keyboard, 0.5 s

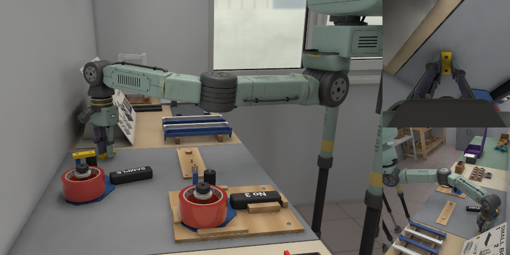R -268 385 989, 0 100 0, 82 0 -57, 19. Base. Camera 406, 0 30 95, 100 1 0

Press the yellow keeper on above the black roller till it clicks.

> d59 r37 s54 q22 x9
